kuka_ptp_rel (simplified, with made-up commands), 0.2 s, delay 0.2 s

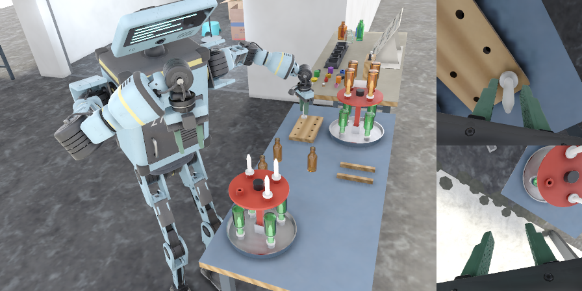R joints 111 26 -70 90 100 -114 83, 455 -125 454, 1 0 -100, 26 97 0, 46. L joints 118 127 -126 75 -94 66 -154, 20 759 62, 0 0 -100, -96 29 0, 32. Torso joints 504. Base. Camera 1230 -495 995, -72 43 -54, 56 82 -11

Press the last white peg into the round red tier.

L: PTP_REL {A1 0.01, A2 -0.03, A3 -0.04, A4 -0.05, A5 0.03, A6 -0.02, A7 -0.02}
